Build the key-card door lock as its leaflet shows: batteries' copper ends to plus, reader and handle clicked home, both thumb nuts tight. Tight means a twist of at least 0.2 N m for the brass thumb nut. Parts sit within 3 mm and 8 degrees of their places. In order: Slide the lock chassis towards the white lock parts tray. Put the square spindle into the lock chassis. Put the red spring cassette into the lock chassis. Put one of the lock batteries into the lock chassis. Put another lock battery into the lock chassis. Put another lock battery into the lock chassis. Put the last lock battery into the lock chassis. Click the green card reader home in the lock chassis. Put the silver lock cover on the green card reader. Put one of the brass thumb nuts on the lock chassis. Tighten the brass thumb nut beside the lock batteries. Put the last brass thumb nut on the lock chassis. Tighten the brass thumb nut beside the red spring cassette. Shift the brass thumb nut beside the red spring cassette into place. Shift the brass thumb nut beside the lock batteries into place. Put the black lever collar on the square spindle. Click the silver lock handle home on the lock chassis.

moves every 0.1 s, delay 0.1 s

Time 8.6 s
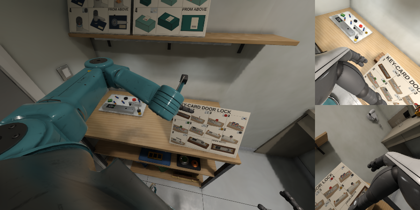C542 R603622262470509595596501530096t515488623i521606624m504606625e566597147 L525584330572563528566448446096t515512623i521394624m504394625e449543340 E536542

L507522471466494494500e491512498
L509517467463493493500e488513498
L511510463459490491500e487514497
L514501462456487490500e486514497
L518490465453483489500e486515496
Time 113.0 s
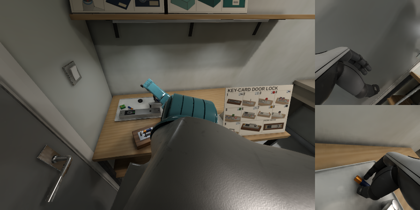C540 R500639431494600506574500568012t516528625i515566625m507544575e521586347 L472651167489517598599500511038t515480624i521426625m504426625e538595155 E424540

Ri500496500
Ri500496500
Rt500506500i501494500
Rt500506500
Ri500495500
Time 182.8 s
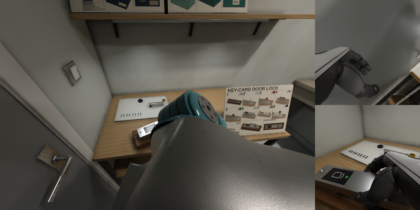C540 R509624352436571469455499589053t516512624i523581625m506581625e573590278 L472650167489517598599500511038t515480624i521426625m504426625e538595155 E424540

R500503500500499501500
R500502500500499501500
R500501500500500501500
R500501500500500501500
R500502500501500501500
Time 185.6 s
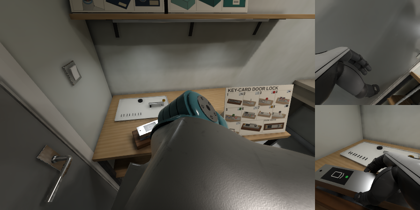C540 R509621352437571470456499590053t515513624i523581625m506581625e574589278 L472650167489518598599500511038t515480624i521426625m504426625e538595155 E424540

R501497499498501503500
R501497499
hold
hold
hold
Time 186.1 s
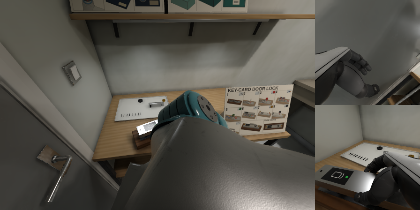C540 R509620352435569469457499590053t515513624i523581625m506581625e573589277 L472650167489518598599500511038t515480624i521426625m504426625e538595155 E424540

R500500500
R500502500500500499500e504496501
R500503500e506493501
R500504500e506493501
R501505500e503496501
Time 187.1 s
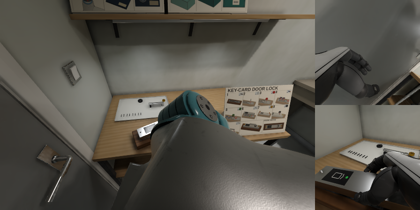C540 R509625352435570470457500590053t515512624i523581625m506581625e575588278 L472650167489517598599500511038t515480624i521426625m504426625e538595155 E424540

hold
hold
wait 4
R500500500
R500501500
R500502500
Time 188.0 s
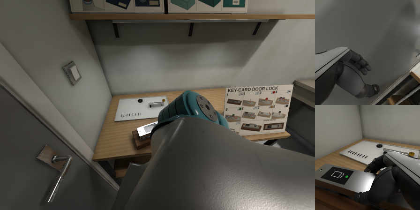C540 R509624352435570470457500590053t515512624i523581625m506581625e575588278 L472650167489518598599500511038t515480624i521426625m504426625e538595155 E424540

R500502500
R500502500
R500502500
hold
R500501500
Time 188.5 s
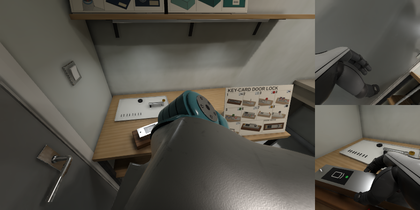C540 R509626352435570470457500590053t515512624i523581625m506581625e574588278 L472650167489518598599500511038t515480624i521426625m504426625e538595155 E424540

R500502500
R500502500
R500502500500500499500
hold
R500501500
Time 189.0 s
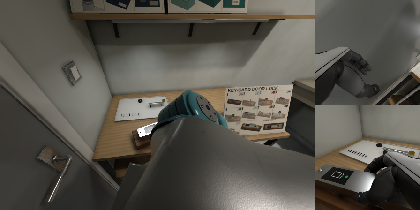C540 R509626352435570470457500590053t515512624i523581625m507581625e574588278 L472651167489517598599500511038t515480624i521426625m504426625e538595155 E424540

R500500501
R500500500
R501499500
R500498499
R500499499
hold
R499498500
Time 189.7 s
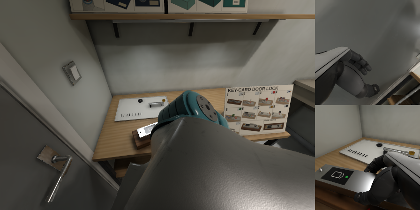C540 R509626352436570470457500590053t515512624i523581625m506581625e575588277 L472650167489518598599501511038t515480624i521426625m504426625e538595155 E424540

hold
R499500500
hold
R499502500
R500502500
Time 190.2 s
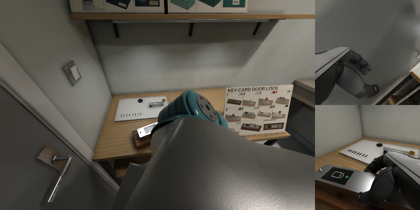C540 R509626352435570470457500590053t515512624i523581625m506581625e574588278 L472650167489517598599501511038t515480624i521426625m504426625e538595155 E424540

R499502500
hold
R499502500
R500502500
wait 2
R499501500
R499499501
R499500502
R499500501
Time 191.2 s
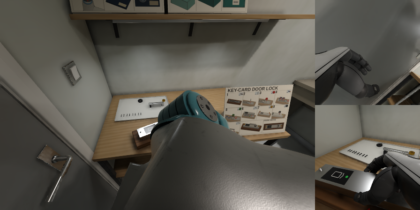C540 R509626352436570470457500590053t515512624i523581625m506581625e574588278 L472650167489517598599501511038t515480624i521426625m504426625e538595155 E424540

R500498501t504535492i500484498m499484496
R500499501
R500500501
R500501500
R500502500
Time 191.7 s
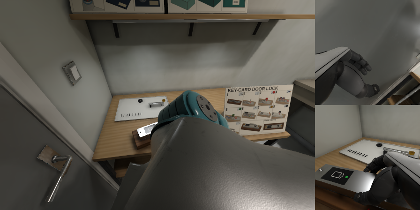C540 R509626352436570470457500590053t515512624i524580625m506580625e574588278 L472650167489517598599501511038t515480624i521426625m504426625e538595155 E424540

hold
R500502501
hold
R501500501
R501500500
hold
R500501500
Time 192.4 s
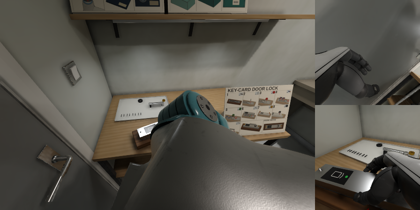C540 R509626352435570470457500590053t516512624i525580625m506580625e574588278 L472650167489517598599501511038t515480624i521426625m504426625e538595155 E424540

R500502500
hold
R501501499
R501500499
hold
R500501500
hold
R500502500
hold
R500500499
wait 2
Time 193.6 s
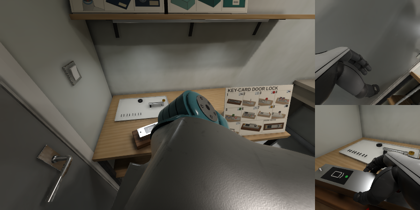C540 R509626352436570470457500590053t516512624i525581625m506581625e575588278 L472650167489517598599500511038t515480624i521426625m504426625e538595155 E424540

hold
R500501500
R500502500
R500501499
R499500498
R498500498
R498499498
R498498499i498483498
R498499499
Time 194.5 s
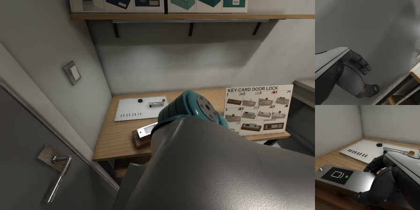C540 R509626351436570470457500590053t515512624i524581625m506581625e575588277 L472650167489518598599501511038t515480624i521426625m504426625e538595154 E424540

R499500500
R499501500
R500501500
R500502500
R499502500
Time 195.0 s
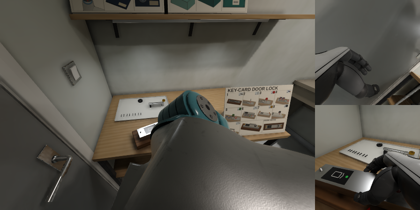C540 R509626352435570470457500590053t515512624i524581626m506581625e574588277 L472650167489517598599501511038t515480624i521426625m504426625e538595155 E424540

R497500500
R496500501
R497499501
R497498500
R498499500
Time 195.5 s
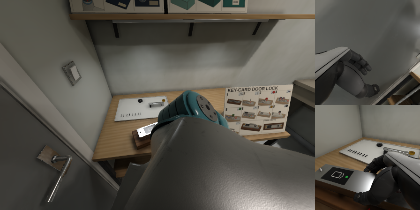C540 R508626352436570470457500590053t515512624i524580626m506580625e574588278 L472650167489517598599501511038t515480624i521426625m504426625e538595155 E424540

R499500500
hold
R499501500
hold
R499501501
R498499502
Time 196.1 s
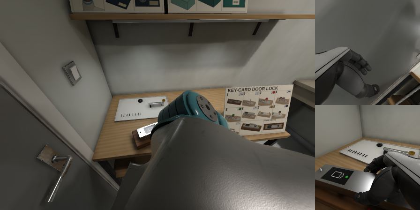C540 R509626352436570470457500590053t515512624i524580626m506580625e574588278 L472650167489517598599501511038t515480624i521426625m504426625e538595155 E424540

R499499501
R499500501
R499501500
R500502500
hold
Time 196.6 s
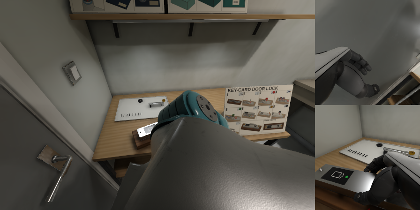C540 R509626352435570470457500590053t515512624i524580626m506580625e574588278 L472650167489517598599501511038t515480624i521426625m504426625e538595155 E424540

R499501501
R499500503
hold
R500498503
R500498501
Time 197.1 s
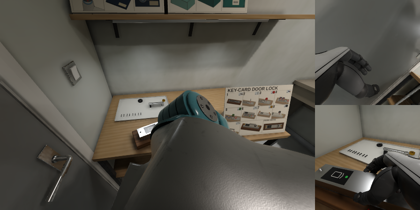C540 R509626352436570469457500590053t516512624i524580626m506580625e575588278 L472650167489517598599500511038t515480624i521426625m504426625e538595155 E424540

R500500501
hold
R500501500
hold
R500502501
R500501502
R501500501
